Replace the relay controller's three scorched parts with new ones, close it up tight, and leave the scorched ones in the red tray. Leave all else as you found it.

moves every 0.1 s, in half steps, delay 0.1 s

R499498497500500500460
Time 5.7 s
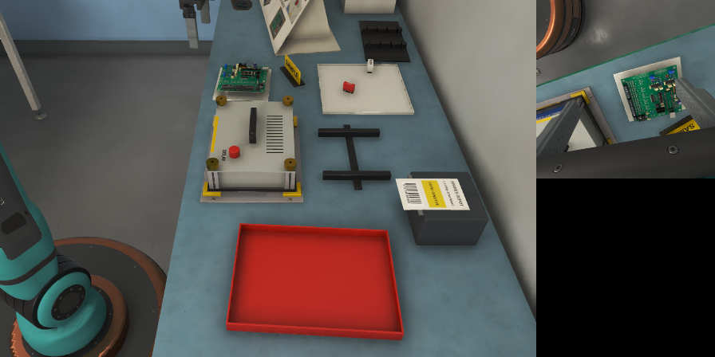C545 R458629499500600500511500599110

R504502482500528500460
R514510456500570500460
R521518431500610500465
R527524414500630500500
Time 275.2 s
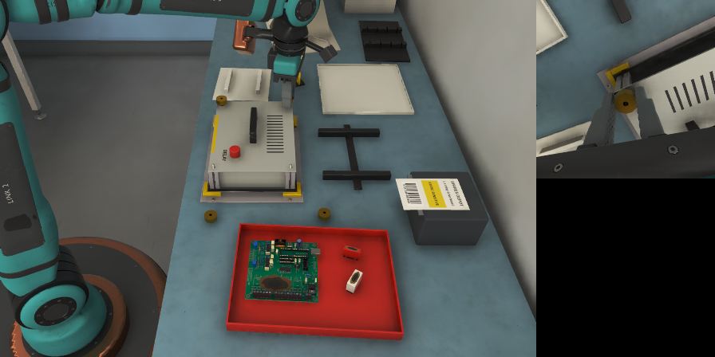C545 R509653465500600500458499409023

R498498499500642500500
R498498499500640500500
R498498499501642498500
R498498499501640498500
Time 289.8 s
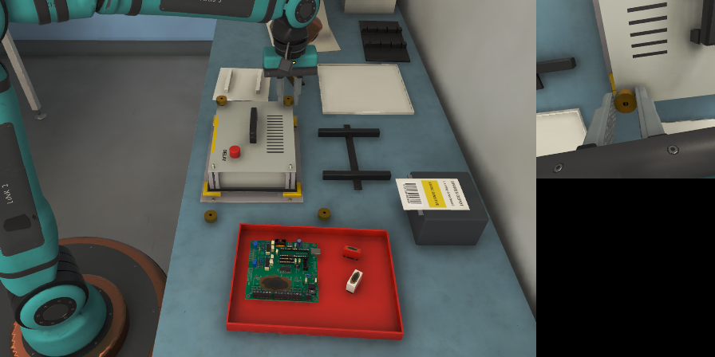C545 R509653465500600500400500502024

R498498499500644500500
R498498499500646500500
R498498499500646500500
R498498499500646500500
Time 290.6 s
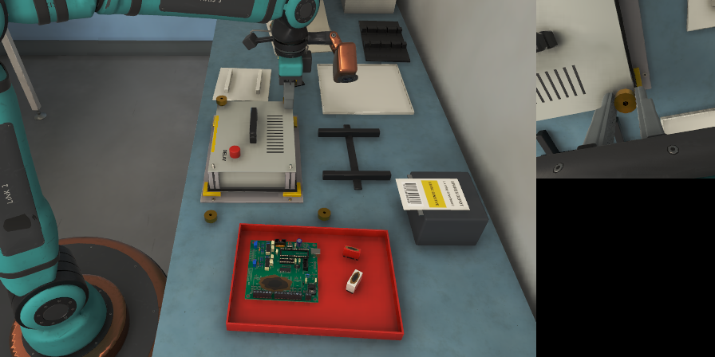C545 R509653465500600500520500598023

R498498499500650500500
R498498499500650500500
R499498497500648500500
R499498497500650500500
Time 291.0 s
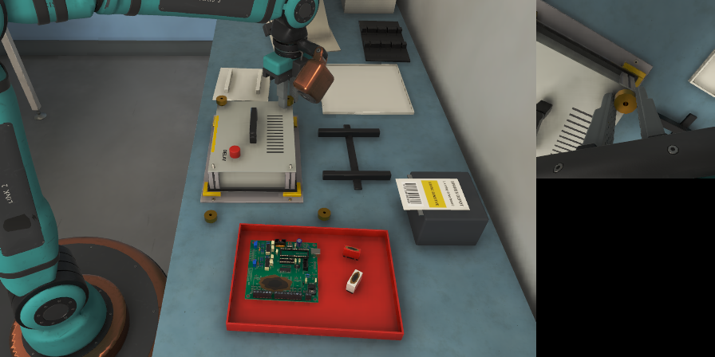C545 R509653465501600500586500551024

R499498497500650500500
R498498499500640500500
R498498499500604500500
hold
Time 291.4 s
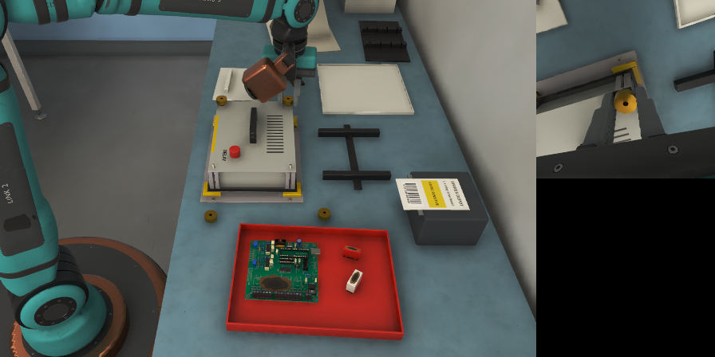C545 R509653465501600499597499476024

hold
hold
R499498497502506501500
hold
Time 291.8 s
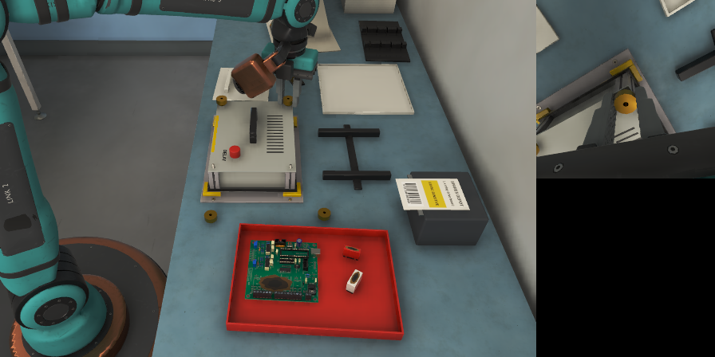C545 R509653465500600499595500469023

hold
hold
R497498497500542500500
R497498497500576500500
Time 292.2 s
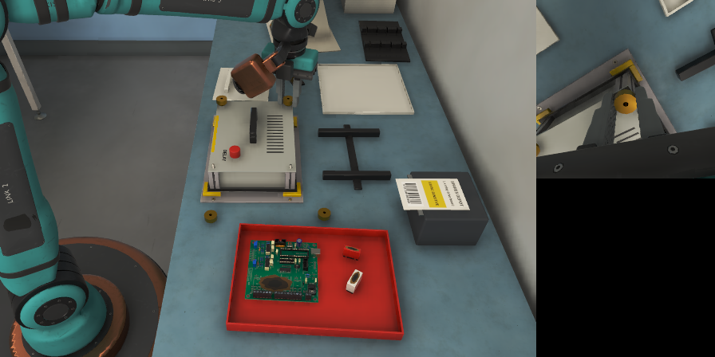C545 R509653465500600500595500468023

R498498499500576500500
R498498499
hold
hold
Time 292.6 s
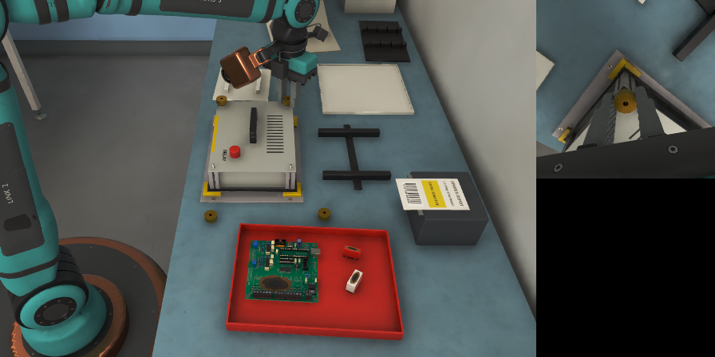C545 R509653465500600500578500437023

R498498499500502500500
hold
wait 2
R498498499500502500519
hold
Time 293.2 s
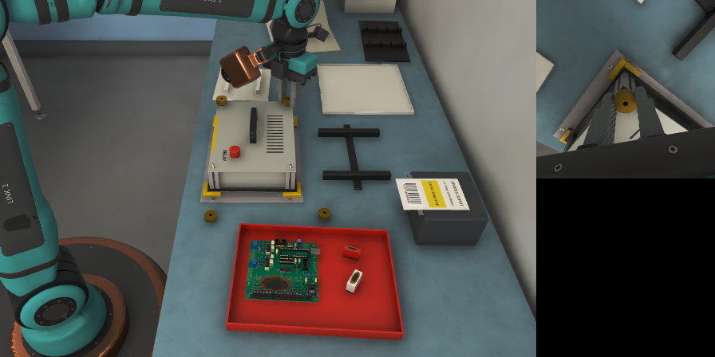C545 R509653465500600500577500437038

hold
R499496497
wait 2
R499462491500478500500
R501432479500456500500
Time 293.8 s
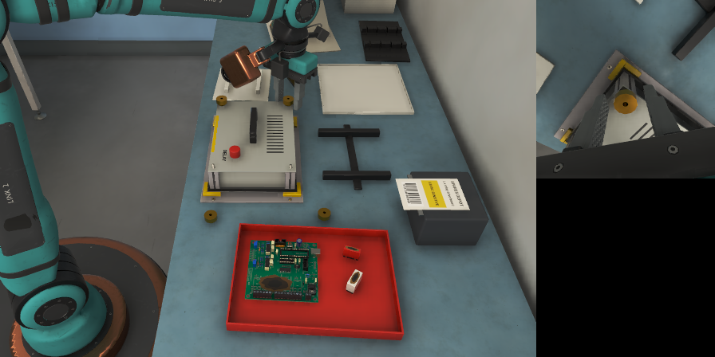C545 R509653465500600500577500436042

R508418450500424500500
R515432418500402500500
R522458391500388500500
R523476377500382500500
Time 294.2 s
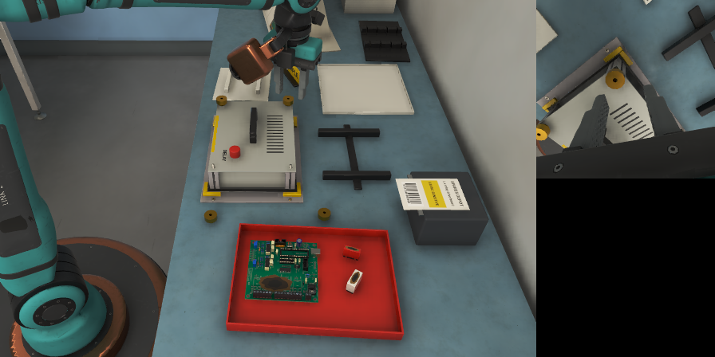C545 R511642456500600500597500474042

R526490371501382498500
R524496368501382498500
R526498369501382498500
R526500371498384499500
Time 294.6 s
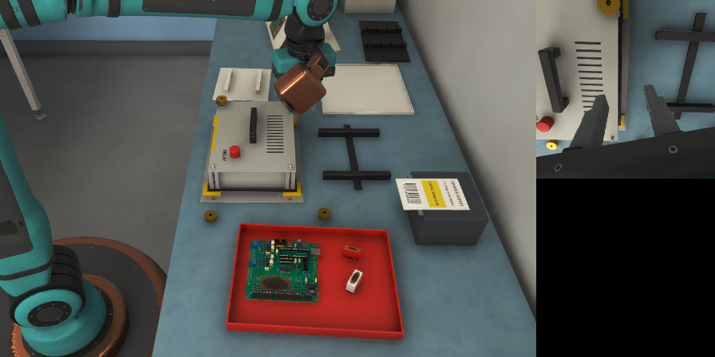C545 R515640438500600501594500533042

R525500373498384499500
R525504373499384497500
R525512373499384497500
R523526378499382497500
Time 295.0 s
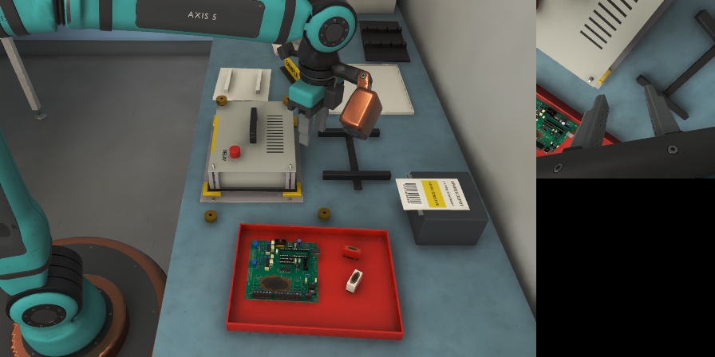C545 R519640418499600500553500584042

R521546389499380497500
R517564406498376499500
R511578434500372500500
R506574460500380500500
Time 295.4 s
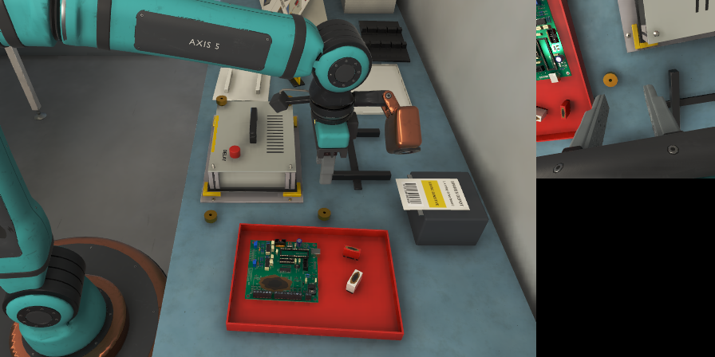C545 R524648397500600500479500598042

R502552482501416498500
hold
hold
R498498499500498500500
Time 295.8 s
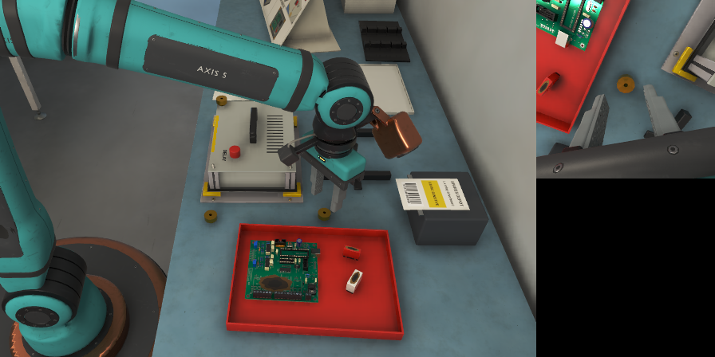C545 R524657394500600500438500578042

hold
hold
R497526501
R497552501
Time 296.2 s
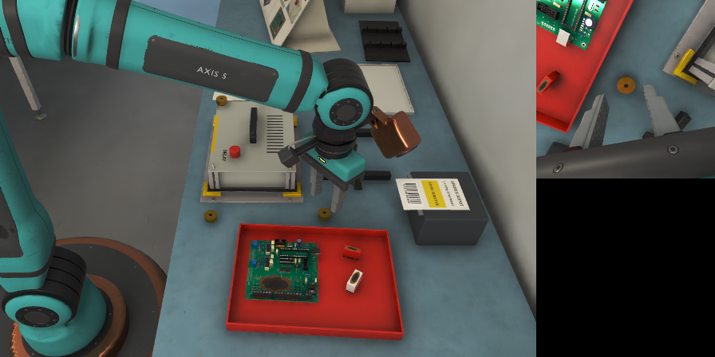C545 R524657394500600500437500578042

R497566501
R498558499
R498534499
hold
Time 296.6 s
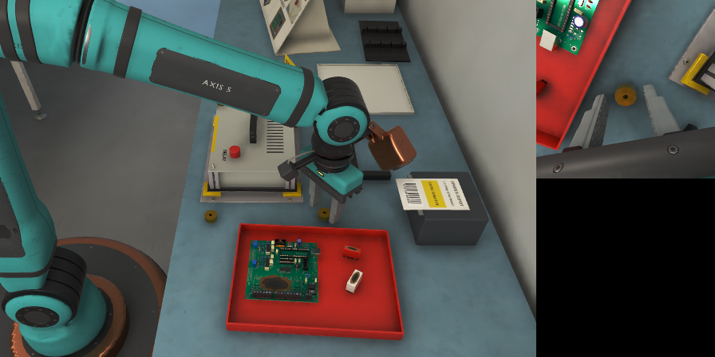C545 R524667394500600500437500578042

hold
hold
R498498499500500500460
R498498499500500500460
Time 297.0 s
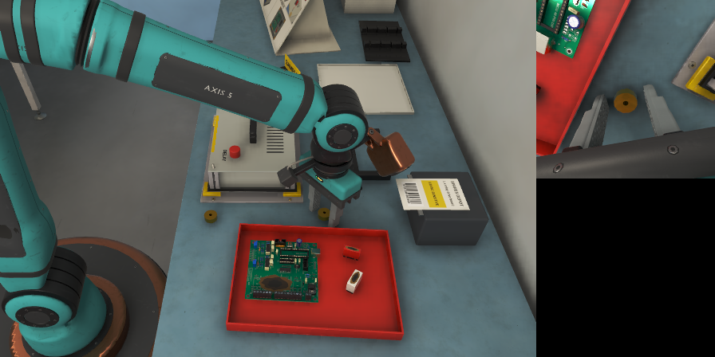C545 R524668394500600500437500578041

R498498499500500500469
hold
R498494499500494500500
R498468499500462500500
R497440501500424500500
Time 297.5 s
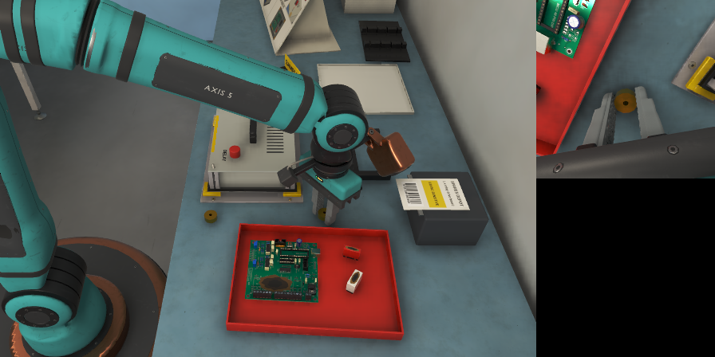C545 R524668394500600500437500578024

R497414503501388498500
R493406508501370498500
R486406516500362500500
R475414527500358500500
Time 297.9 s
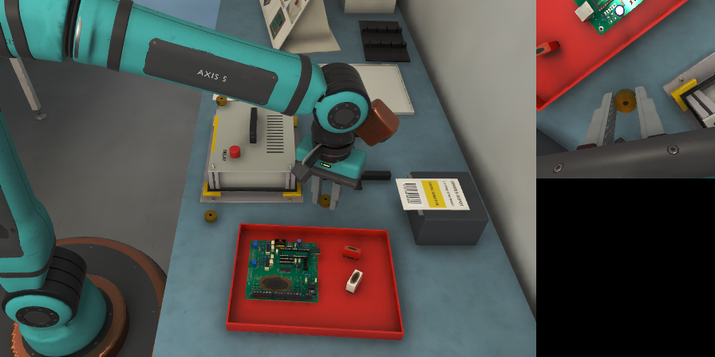C545 R524655395501600500403501526024

R462434541499356502500
R450452554500356500500
R443476564499358502500
R441494568499358502500
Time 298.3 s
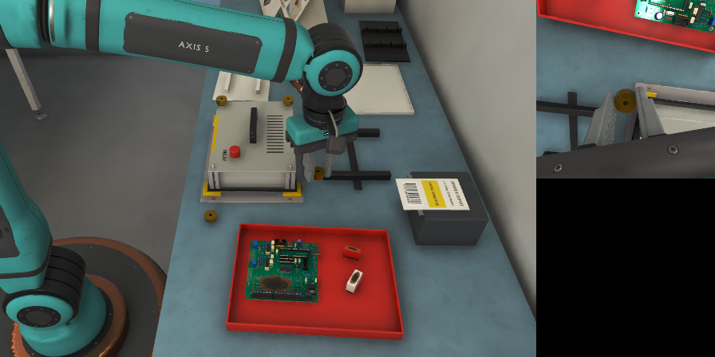C545 R519645400501600500411500455024

R448516560501358503500
R457532548501364503500
R473530528502402501500
hold
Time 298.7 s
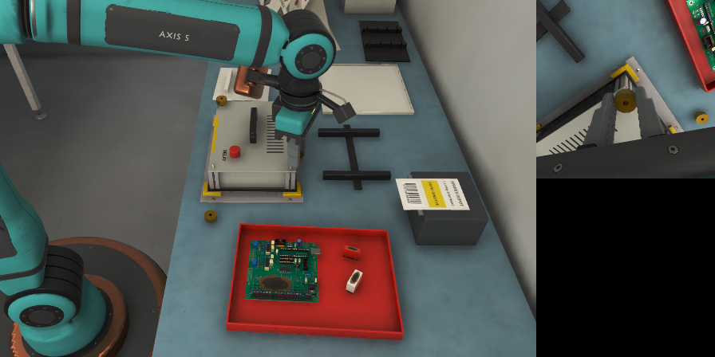C545 R510648411500600500480500402024

R494502504
hold
R498498499500500500500
R498498499
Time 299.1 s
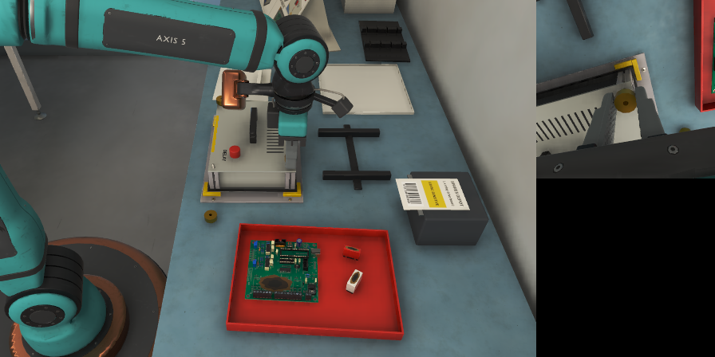C545 R509649412500600500494500400024

R498502499
R500506500
R500514500
R498518499
R498516499500524500500
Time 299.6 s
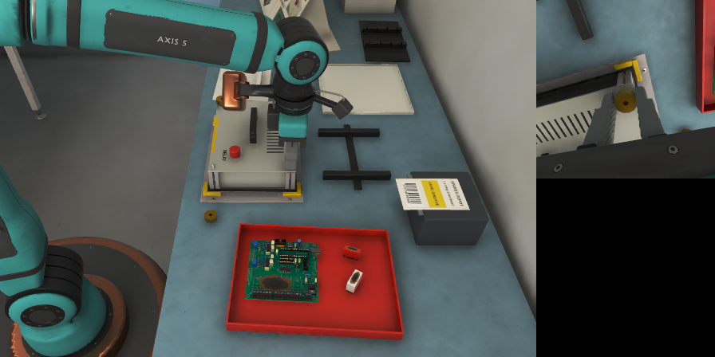C545 R509651412500600500494500400024

R498510499500568500500
R498502499500612500500
R498502499500636500500
R498502499500644500500
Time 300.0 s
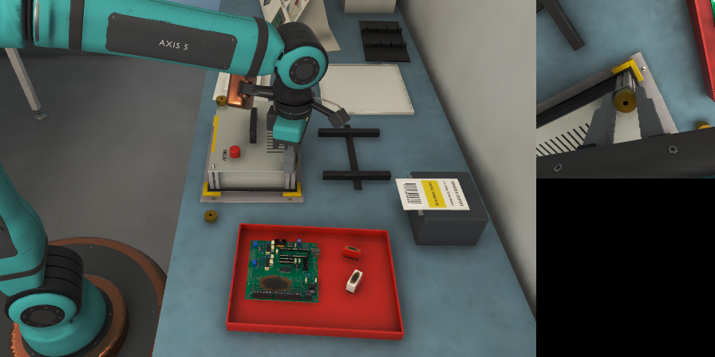C545 R509652412500600500456500410023

R498502499500646500500
R498502499500646500500
R498502499500646500500
R498502499500646500500
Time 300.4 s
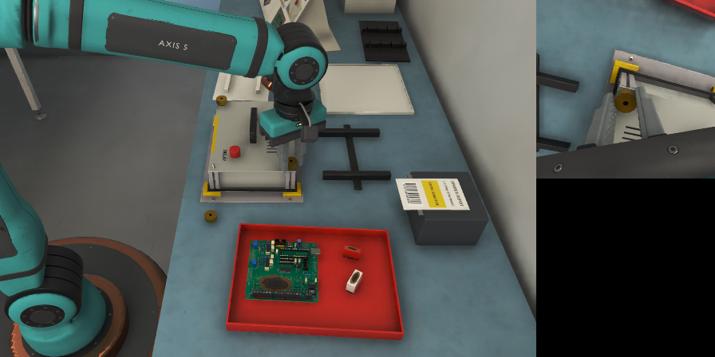C545 R509652412500600500407500462023

R500502500500646500500
R500502500500646500500
R500502500500646500500
R500502500500646500500
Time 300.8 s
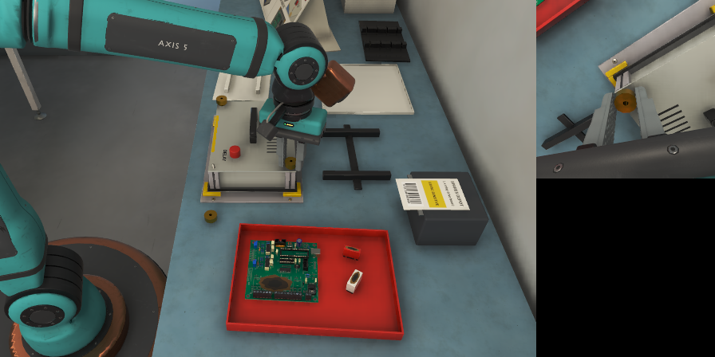C545 R509652412500600500410500543023

R500502500500646500500
R500502500500644500500
R500502500500644500500
R500502500500646500500
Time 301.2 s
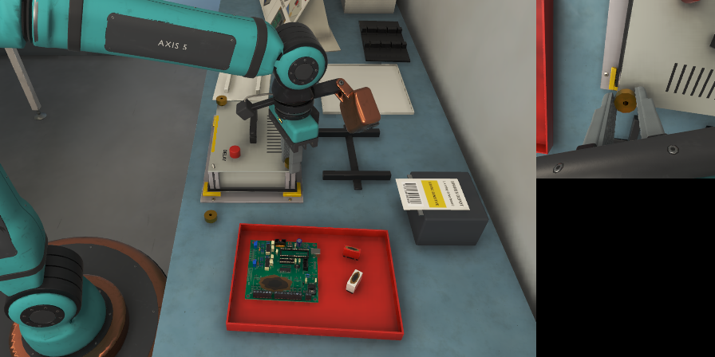C545 R508652412500600500481500598023

R500502500500646500500
R500502500500646500500
R500502500500646500500
R500502500500646500500
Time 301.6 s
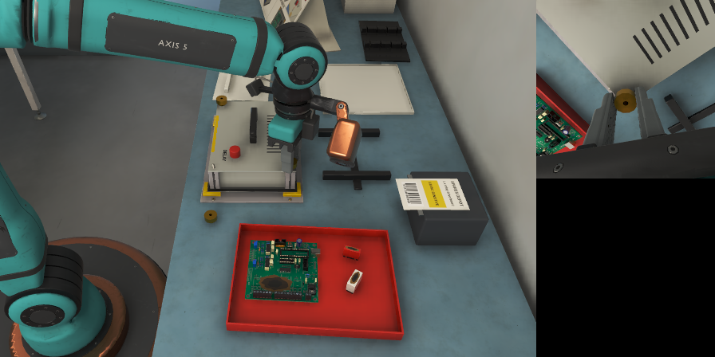C545 R508652412500600500551500586023

R500502500500646500500
R501502498500646500500
R501502498500646500500
R501502498500646500500
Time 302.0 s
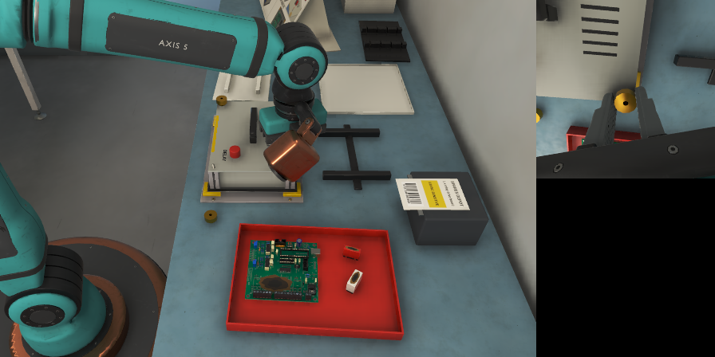C545 R509652412500600500600500510023

R501502498500646500500
R498502499500646500500
R498502499500632500500
R498502499500590500500
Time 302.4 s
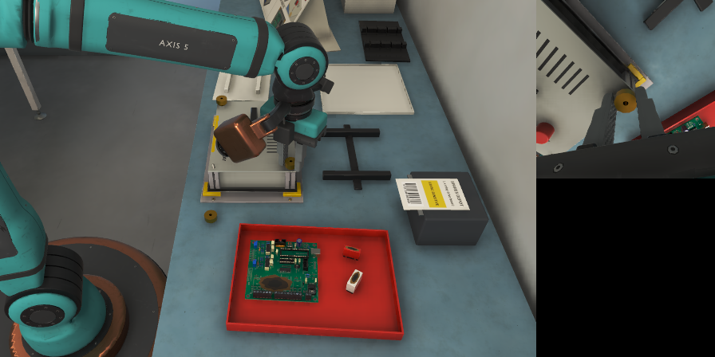C545 R509652412500600500581500441023

R498502499500546500500
hold
hold
hold
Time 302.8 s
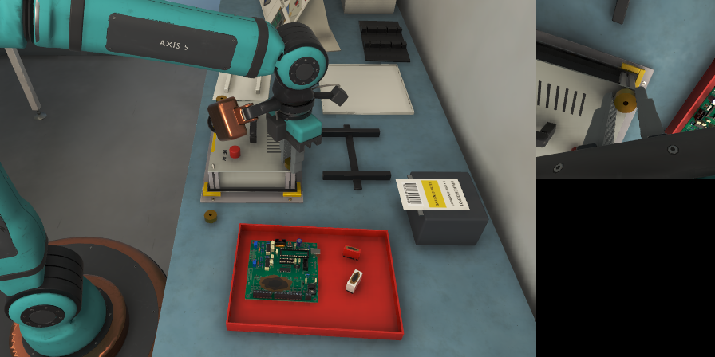C545 R509652412500600500552500414023

R498502499500464500510
R498502499500428500509
R498502499500390500500
R498498499500372500500
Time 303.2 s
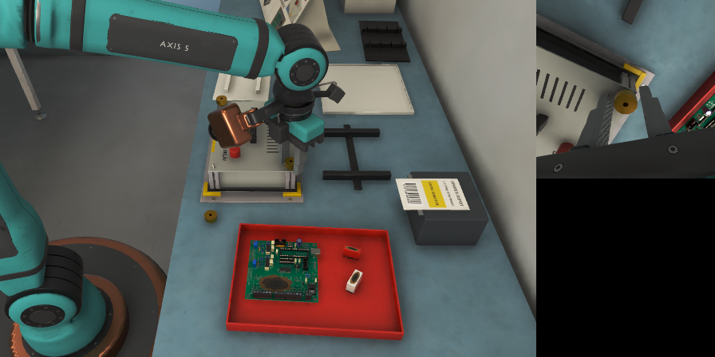C545 R509653412500600500576500435032

R498496499501362498500
R498496499501360498500
R498496499501360498500
R498498499500360500500
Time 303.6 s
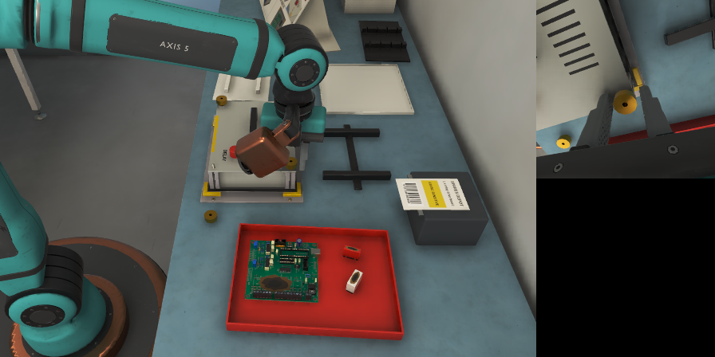C545 R509653412500600500600500508032

R498498499498358499500
R498498499500358500500
R498496499501358498500
R499496497501360498500
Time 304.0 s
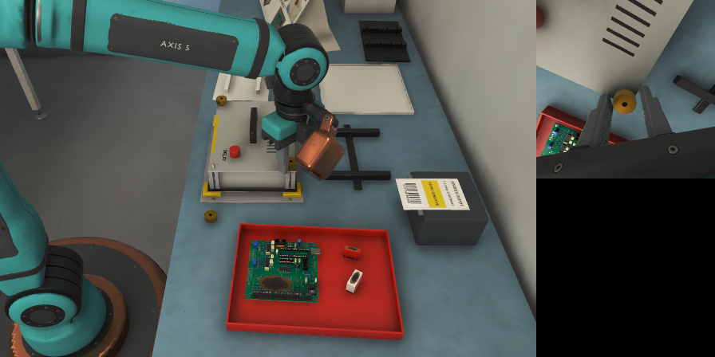C545 R509653412499600500562501578032

R499498497501360498500
R496498499501360498500
R498498499500358500500
R498496499500358500500
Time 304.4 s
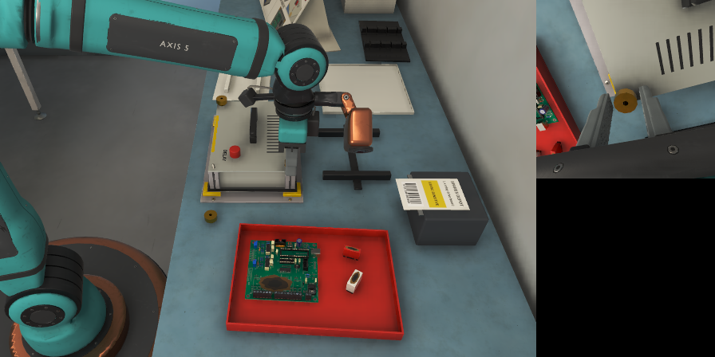C545 R509653412500600500497500600032

R498496499500358500500
R498498499502360501500
R498498499502360501500
R498498499502360501500
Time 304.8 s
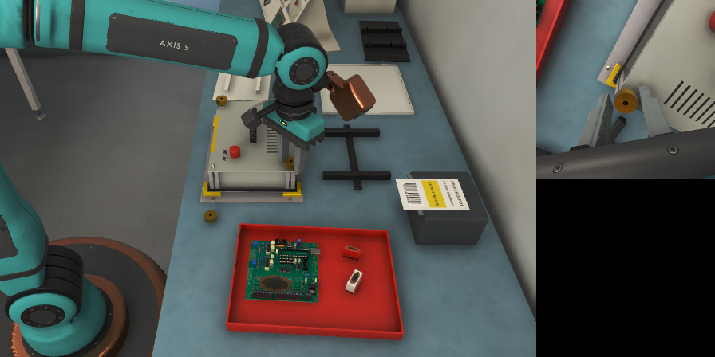C545 R509653412500600500419500558032

R498498499500358500500
R498496499500358500500
R498498499500358500500
R498498499502360501500
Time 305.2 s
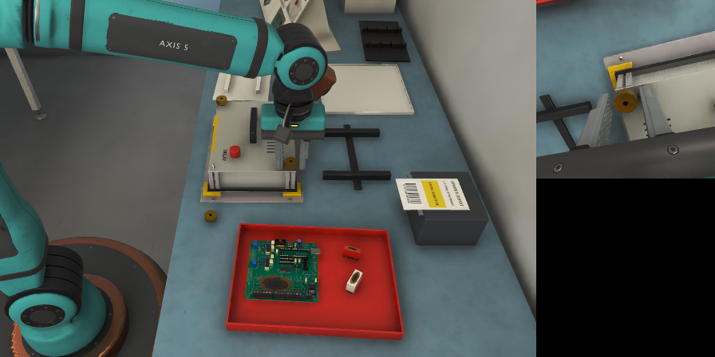C545 R509653412500600499402500481032

R498498499502360501500
R498496499502360501500
R498496499500360500500
R498498499500360500500
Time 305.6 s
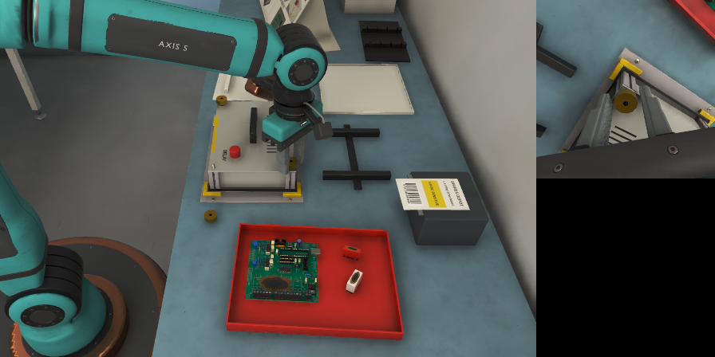C545 R509652412500600500446500416032

R498498499500386500500
R498498499500430500500
hold
hold
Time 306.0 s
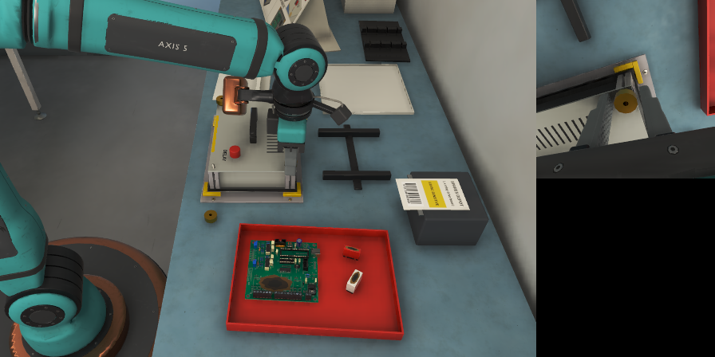C545 R509653412500600501493501400032

hold
R498498499500506500468
R498498499500536500500
R498498499500572500500
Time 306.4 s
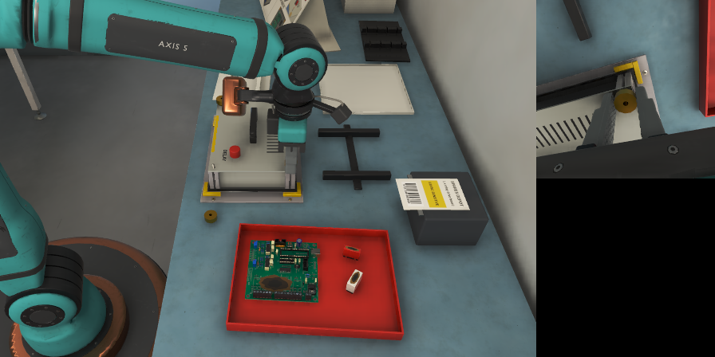C545 R509652412500600500493500400024

R498498499500608500500
R498498499500628500500
R498498499500638500500
R498498499500640500500
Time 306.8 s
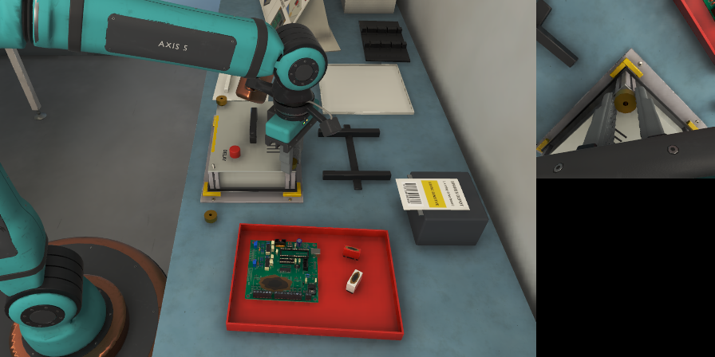C545 R509653412500600500430500428023

R498498499500640500500
R498498499500640500500
R498498499500640500500
R498498499500642500500
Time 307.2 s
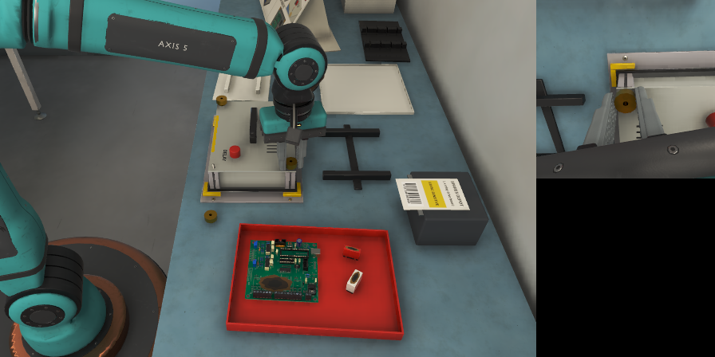C545 R509653412500600500400500501023

R498498499500642500500
R498498499500642500500
R498498499500640500500
R498498499500640500500
